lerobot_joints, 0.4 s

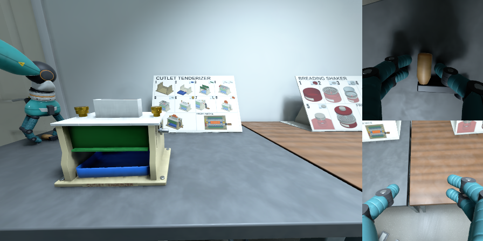R joints 93 104 -72 125 92 -39 111, 500 -268 230, 66 39 -65, 50 -87 -1, 71, tips 0 -44 146, 12 44 147, -12 44 146. L joints 52 107 -71 80 -82 64 3, 319 716 20, -6 25 -96, 98 21 -1, 35, tips 0 26 146, 12 -24 147, -12 -29 146. Torso joints 468. Base. Head 29 14. Camera 188 45 189, 85 47 -24, 49 -87 0
{"right_j1.pos": 92.6, "right_j2.pos": 103.7, "right_j3.pos": -72.0, "right_j4.pos": 125.4, "right_j5.pos": 91.6, "right_j6.pos": -38.5, "right_j7.pos": 111.4, "right_grip.pos": 56, "right_thumb_x.pos": 0.0, "right_thumb_y.pos": -44.2, "right_thumb_z.pos": 145.7, "right_index_x.pos": 11.5, "right_index_y.pos": 44.0, "right_index_z.pos": 146.5, "right_middle_x.pos": -11.5, "right_middle_y.pos": 43.7, "right_middle_z.pos": 146.5, "left_j1.pos": 52.4, "left_j2.pos": 107.0, "left_j3.pos": -71.5, "left_j4.pos": 79.6, "left_j5.pos": -82.4, "left_j6.pos": 63.8, "left_j7.pos": 2.7, "left_grip.pos": 28, "left_thumb_x.pos": 0.0, "left_thumb_y.pos": 26.1, "left_thumb_z.pos": 145.5, "left_index_x.pos": 11.5, "left_index_y.pos": -23.8, "left_index_z.pos": 146.9, "left_middle_x.pos": -11.5, "left_middle_y.pos": -28.9, "left_middle_z.pos": 146.0, "t1.pos": 468.3, "forward.pos": 0.0, "left.pos": 0.0, "turn_left.pos": 0.0, "pan.pos": 29.2, "tilt.pos": 14.0}

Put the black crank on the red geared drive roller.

{"right_j1.pos": 92.8, "right_j2.pos": 103.5, "right_j3.pos": -71.9, "right_j4.pos": 125.4, "right_j5.pos": 91.4, "right_j6.pos": -38.8, "right_j7.pos": 111.7, "right_grip.pos": 57, "right_thumb_x.pos": 0.0, "right_thumb_y.pos": -44.4, "right_thumb_z.pos": 145.7, "right_index_x.pos": 11.5, "right_index_y.pos": 44.2, "right_index_z.pos": 146.8, "right_middle_x.pos": -11.5, "right_middle_y.pos": 44.1, "right_middle_z.pos": 146.8, "left_j1.pos": 52.1, "left_j2.pos": 106.8, "left_j3.pos": -71.7, "left_j4.pos": 79.6, "left_j5.pos": -82.5, "left_j6.pos": 62.7, "left_j7.pos": 2.9, "left_grip.pos": 9, "left_thumb_x.pos": 0.0, "left_thumb_y.pos": 18.0, "left_thumb_z.pos": 145.5, "left_index_x.pos": 11.5, "left_index_y.pos": -14.3, "left_index_z.pos": 146.9, "left_middle_x.pos": -11.5, "left_middle_y.pos": -25.1, "left_middle_z.pos": 147.0, "t1.pos": 468.0, "forward.pos": 0.0, "left.pos": 0.0, "turn_left.pos": 0.0, "pan.pos": 29.2, "tilt.pos": 14.0}
